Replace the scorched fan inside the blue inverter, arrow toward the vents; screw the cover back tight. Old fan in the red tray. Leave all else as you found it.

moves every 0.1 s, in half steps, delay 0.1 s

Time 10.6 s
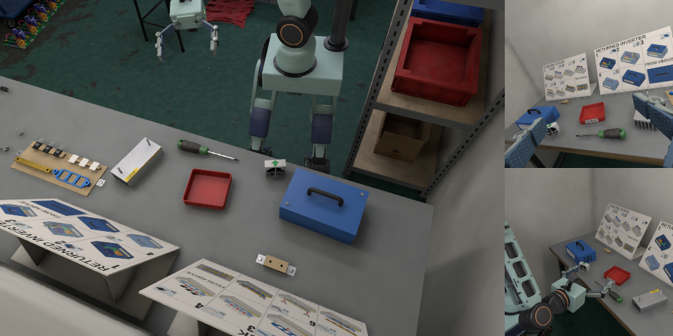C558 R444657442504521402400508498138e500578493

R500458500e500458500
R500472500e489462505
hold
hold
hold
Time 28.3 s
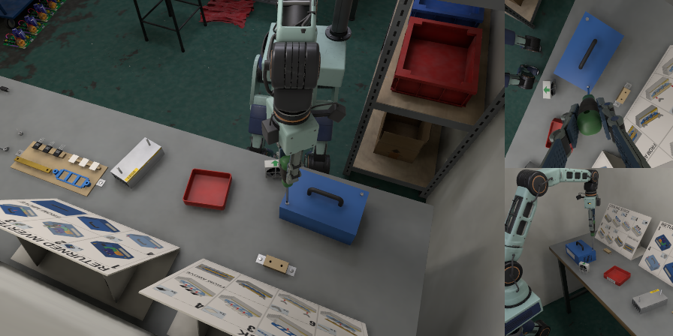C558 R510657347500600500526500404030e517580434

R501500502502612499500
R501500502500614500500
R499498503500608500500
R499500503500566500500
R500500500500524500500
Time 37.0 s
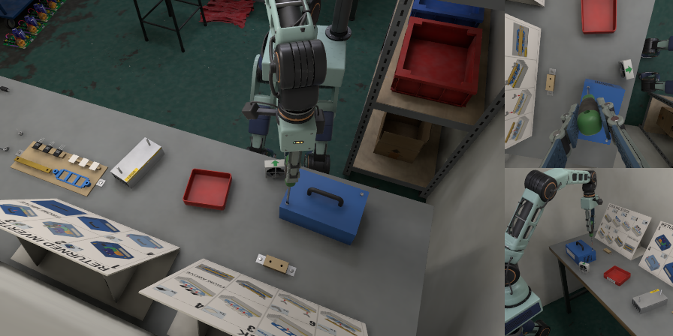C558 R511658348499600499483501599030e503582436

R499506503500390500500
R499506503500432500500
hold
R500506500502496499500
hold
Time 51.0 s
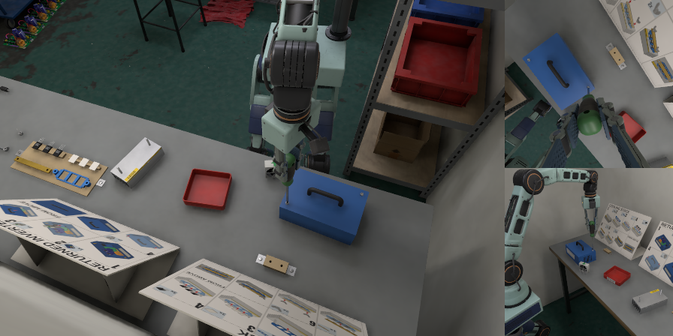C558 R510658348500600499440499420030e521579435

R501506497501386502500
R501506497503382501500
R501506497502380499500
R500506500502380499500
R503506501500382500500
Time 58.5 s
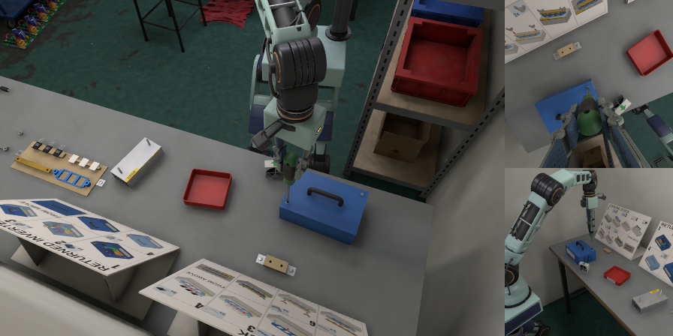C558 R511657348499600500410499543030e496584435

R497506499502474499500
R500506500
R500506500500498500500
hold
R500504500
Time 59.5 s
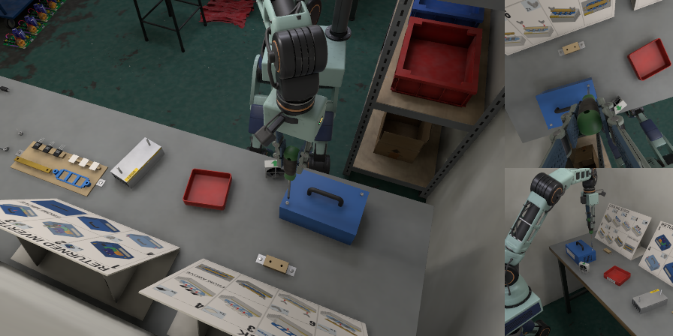C558 R512651348500600500414500551030e496584435

R523468502500604500500
R526476503500604500500
R532482502500608500500e525490501
R535492503500606500500
R537496504502606499500
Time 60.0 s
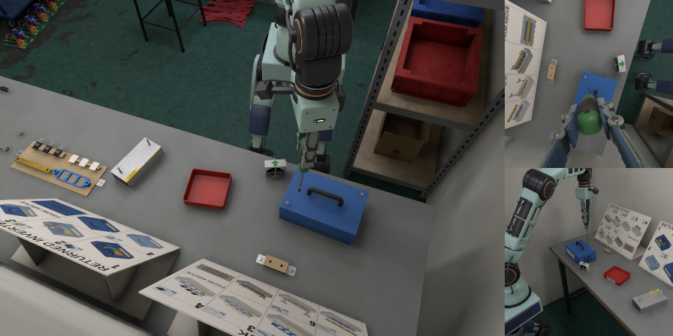C558 R519645349499600500497500600030e505581436

R540498505501608497500
R539500503499606498500
R538500506500608500500
R538500506502608499500
R537500504502608499500
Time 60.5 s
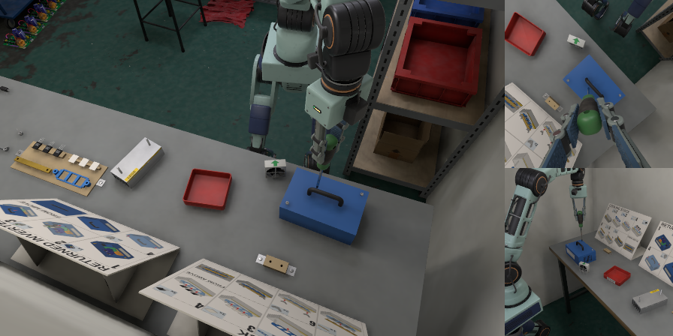C558 R530645351500600500584500555030e513578437

R536500505500606500500
R537498507500606500500
R537500507499606498500
R536500505499606498500
R537500507502606499500
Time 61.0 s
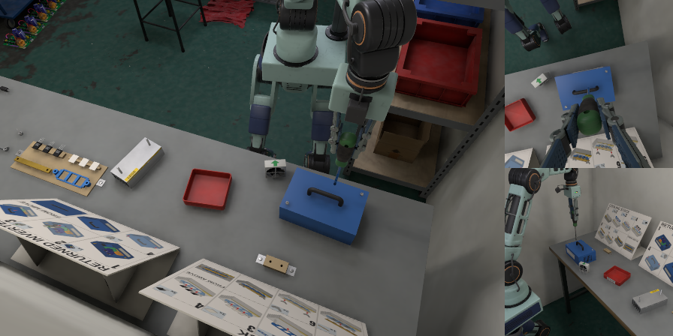C558 R540645352500600500590500457030e521577438

R537502509502608499500
R535506508502608499500
R530512508500606500500
R528520507500608500500
R528526507500608500500e513500505
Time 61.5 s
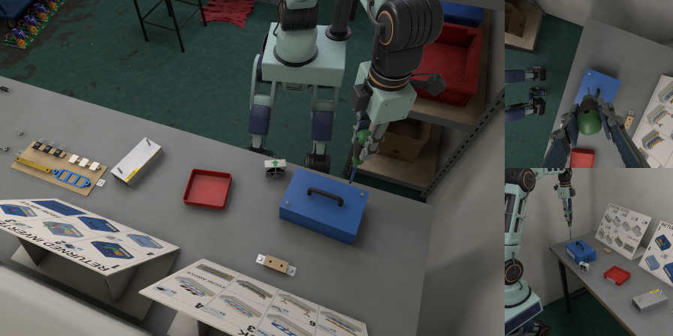C558 R549647354500600500511500401030e528576440

R526528508499606498500
R526530508501608497500
R525526506502600499500
R514516502500560500500
R505506502500524500500
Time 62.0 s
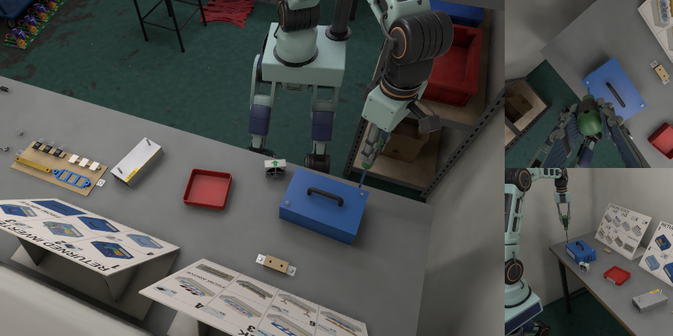C558 R556654356500600500426500433030e533576441

R501498502500504500500
R500498500
R501500497
R504504489
R509512482
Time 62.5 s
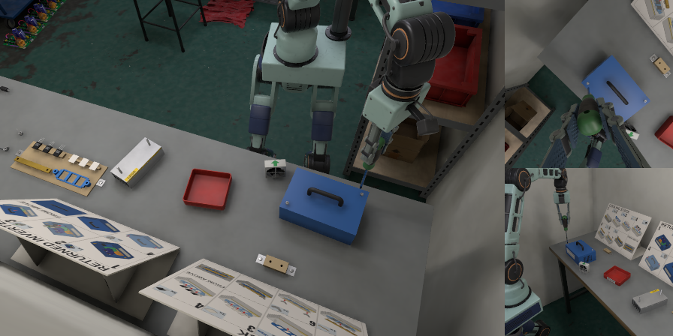C558 R556655356500600500423500437030e534576441

R507518488
R502518495500492500500
R500512500498452501500
R499504498498408501500
R498504496500386500500
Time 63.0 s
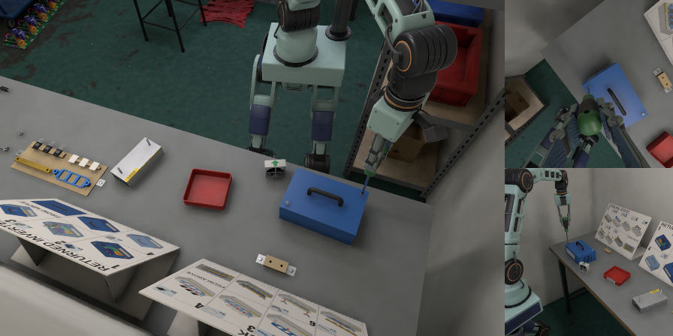C558 R558658353500600500441500419030e534578438

R498504496500382500500
R501502497498382501500
R502502499498382501500
R501502497500380500500
R501504497500380500500e476506487
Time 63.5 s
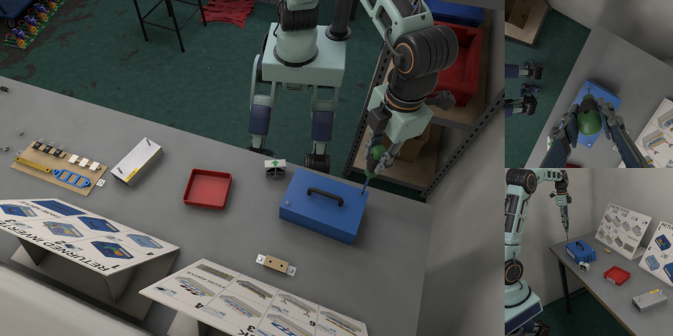C558 R558658353500600500548500412030e530579436

R502504499500386500500
R503506501500390500500
R501506502500388500500
R501506502501386502500
R501506502501388502500
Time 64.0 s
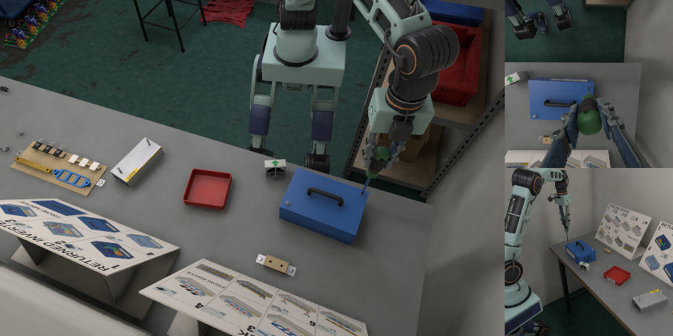C558 R559658353500600499600500501030e525580434

R501506502501388502500
R499506503501390502500
R499506503501388502500e475508490
R497506504501388502500
R497506504501388502500
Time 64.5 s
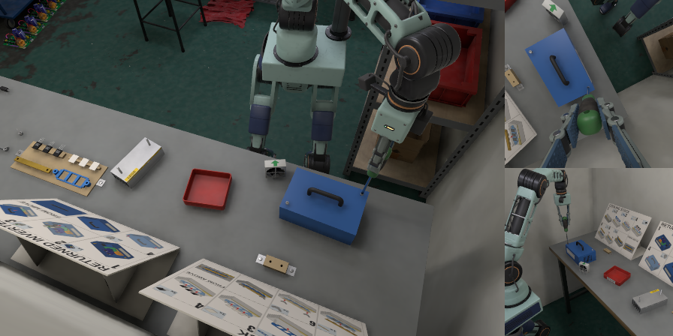C558 R559658353500600499548500588030e520581432

R495506504501388502500
R495506503501390502500
R495506503501388502500
R495506503499388503500e473518484
R495506503499388503500
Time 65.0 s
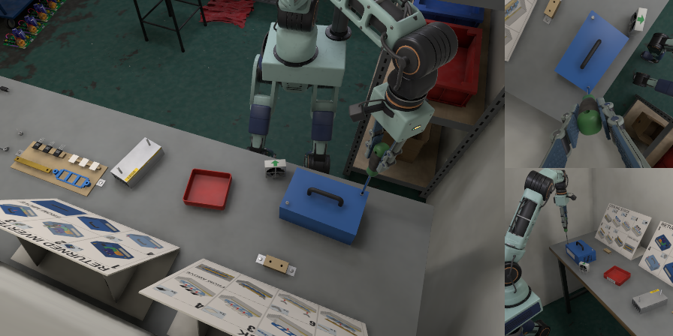C558 R559658354501600500447501585030e514583429

R494506501501396502500
R496506500501434502500
hold
hold
hold
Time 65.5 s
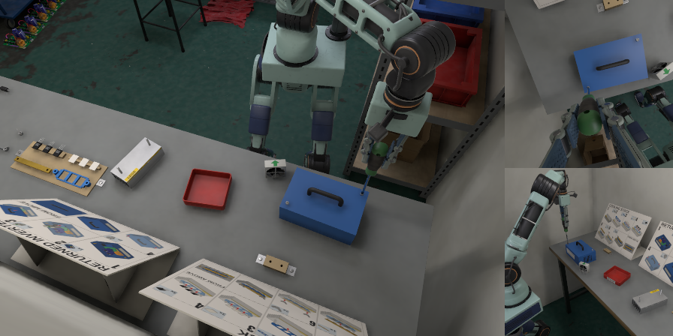C558 R559658354501600500408501539030e508587427

R502496499501506502500
R504488498501520502500
R504488498501558502500
R502496499500594500500
R502500499500610500500
R502500499500612500500
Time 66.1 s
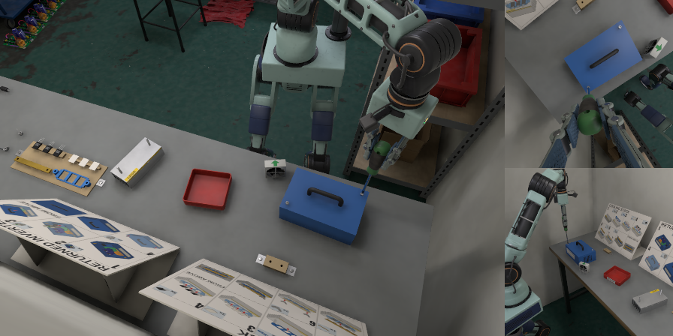C558 R559657353500600500431500573030e512585428

R504498498500612500500
R502498499500614500500
R499500498502616499500
R499500498502614499500e515496504
R500498496500614500500
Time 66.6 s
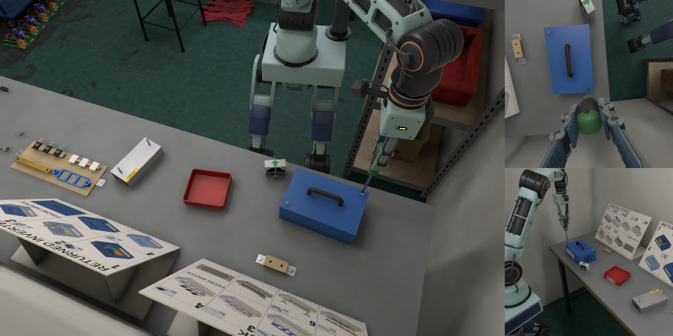C558 R559657353500600500533500595030e519582431

R499498498500614500500
R499500498500612500500
R497500499500612500500
R497500499502614499500
R497500499502614499500
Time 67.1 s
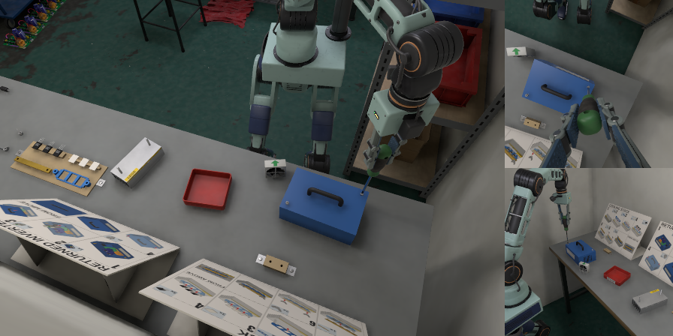C558 R559657352500600500599500515030e524580433

R497500499500614500500
R496498502500614500500
R496498502500614500500
R498500501500614500500
R498502501500614500500e509496505
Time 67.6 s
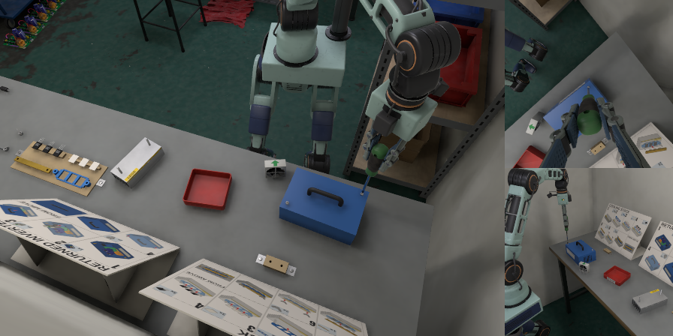C558 R558657353500600500559500420030e529579435

R499500503500614500500
R497500504500616500500
R500500504502604499500
R499498503500566500500
hold
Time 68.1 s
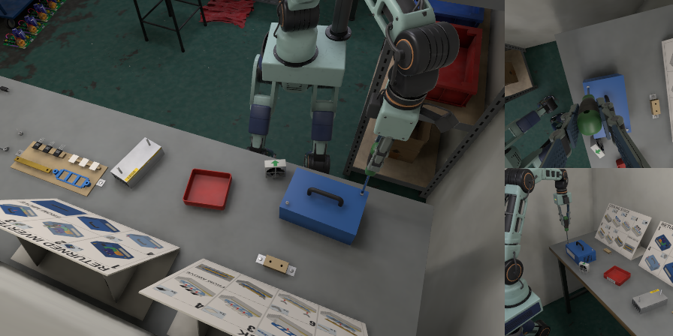C558 R558657353500600500458500409030e533578437

R500500500500504500500
hold
hold
R500506500
R502512499500492500500
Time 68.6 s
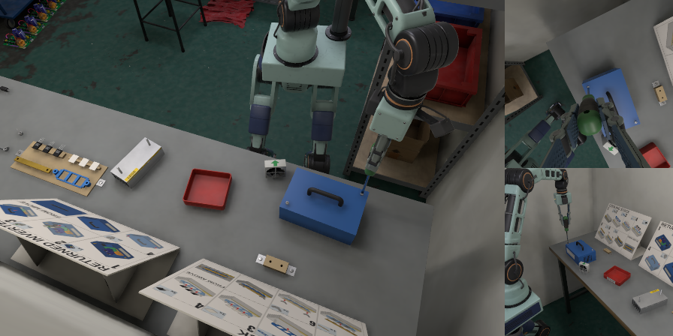C558 R558657353500600500448500414030e533578437

R502510499500450500500
R501504497500408500500
R501506497500388500500
R501506497500384500500
R501506497500382500500
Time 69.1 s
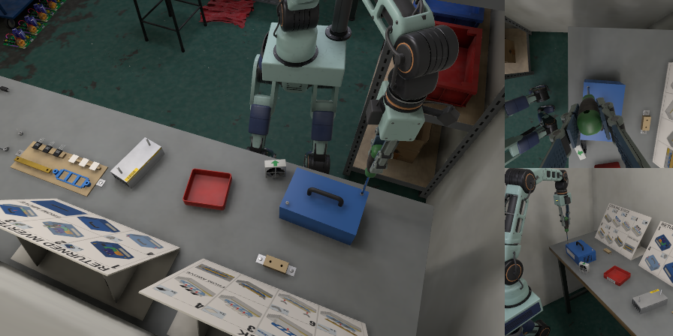C558 R558658353500600500503500400030e531579436

R502506499500382500500
R502506499500382500500
R502506499500382500500e475506490
R502506499500382500500
R502506499500384500500
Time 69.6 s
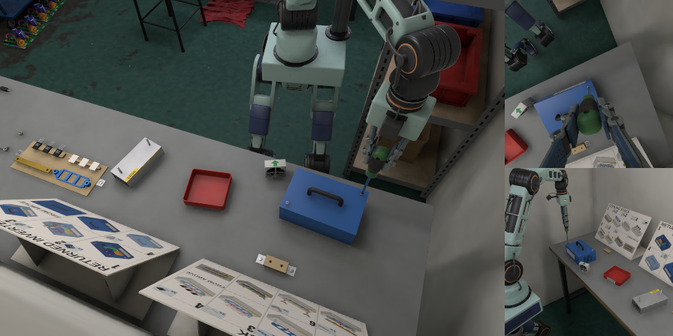C558 R559658353500600499591500459030e526580434

R503506501500384500500
R503506501500382500500
R501506502500382500500
R501506502500382500500
R499506503500382500500e474510488
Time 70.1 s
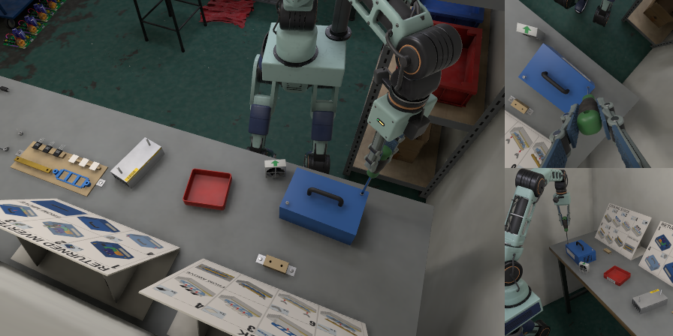C558 R559658353500600500578500562030e522581432

R499506503500384500500
R498506501500384500500
R498506501501382502500
R498506501500384500500
R496506502500384500500e469516486
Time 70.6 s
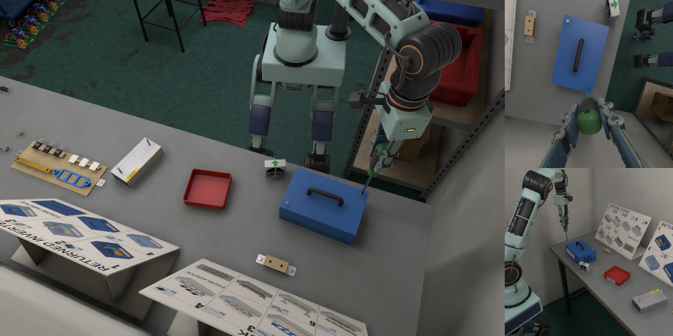C558 R560658353500600500479500598030e516583429

R496506500500382500500
R496506500500390500500
R497506499500432500500
R499506498500476500500
R499506498
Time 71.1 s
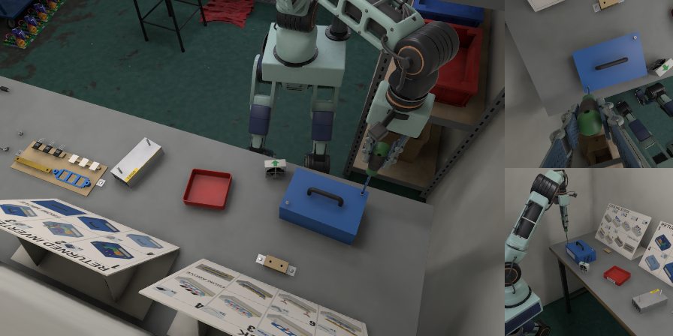C558 R559658354500600500409500541030e509587426

hold
R500504500
R500496500500506500500
R500490500500518500500
R501488502500556500500
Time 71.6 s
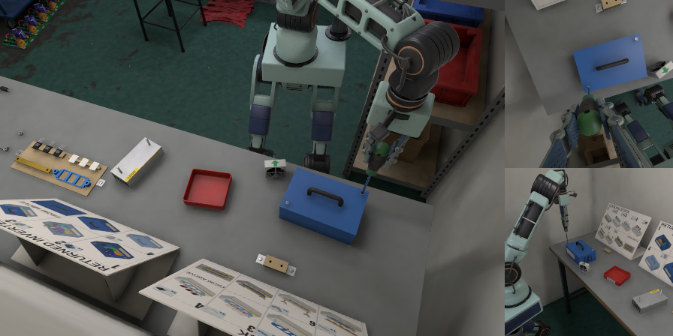C558 R559658354500600500409500542030e509587426

R503494501500596500500
R504498498500610500500
R502500499500614500500
R501500497500614500500
R501498497500614500500e518494505
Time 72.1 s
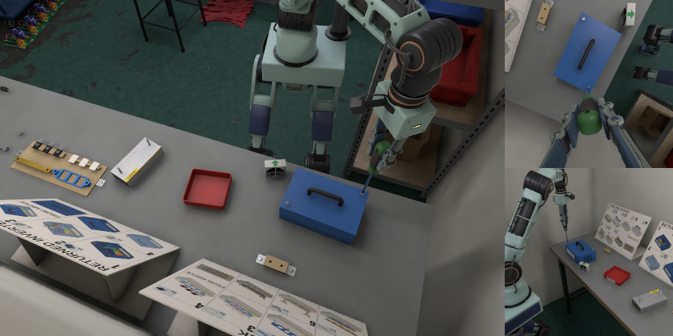C558 R559657354500600500478500598030e515583430

R501500497502614499500
R499500498502616499500
R499498498500614500500
R499498498500614500500
R499500498500614500500
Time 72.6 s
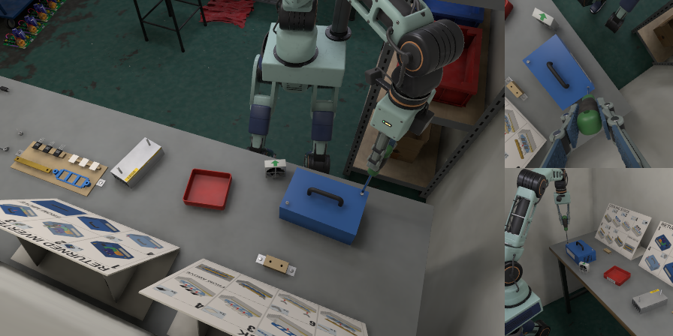C558 R559656353500600500577500564030e521581432

R499500498500614500500
R497500499500614500500
R497500499502614499500
R496500500502614499500
R496498500500614500500
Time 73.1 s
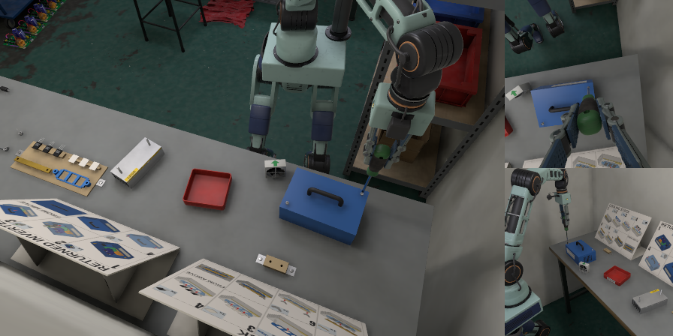C558 R559657352500600500592500461030e526580434

R498498501500612500500
R499500503500614500500e510496506
R498502501500614500500
R498500501500614500500
R499500503500614500500
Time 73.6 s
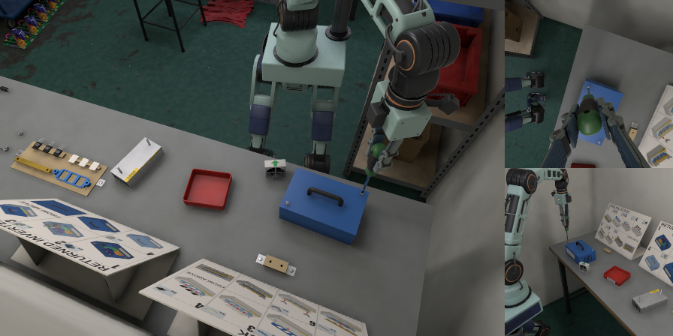C558 R558657353500600500508500400030e530579436

R499500503500604500500
R499506503500566500500
R500512500500516500500
R499510498500454500500
R501506497500408500500
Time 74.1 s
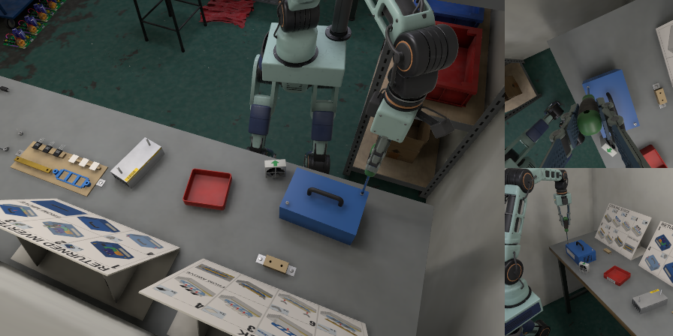C558 R558658353500600500455500411030e533578437

R501506497500386500500
R501506497500382500500
R502506499500384500500
R502506499500382500500
R502506499500382500500e476506487
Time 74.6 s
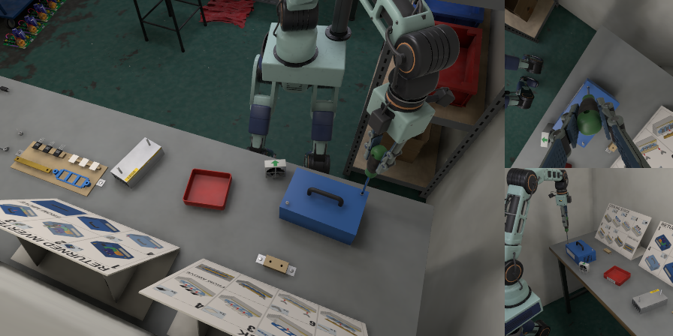C558 R558658353500600499555500417030e530579436

R502506499500382500500
R502506499500384500500
R503506501500382500500
R503506501501382502500
R501506502501382502500
